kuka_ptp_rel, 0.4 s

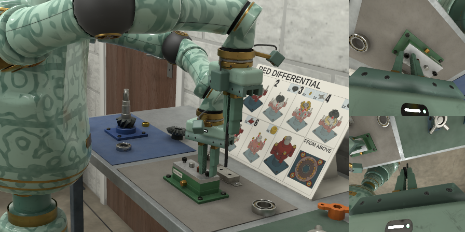R joints 121 48 -113 101 136 -100 46, 479 -259 249, 0 1 -100, 54 -84 0, 5. L joints 83 4 -95 80 108 -98 -17, 449 -37 69, 0 -1 -100, -82 57 0, 19. Torso joints 371. Base. Camera 390 -1222 540, -2 96 -27, 100 3 3

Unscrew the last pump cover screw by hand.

R: GRIP(0.3)
L: PTP_REL {A1 -3.74, A2 0.20, A3 5.05, A4 -0.30, A5 -1.74, A6 -4.97, A7 -46.51}
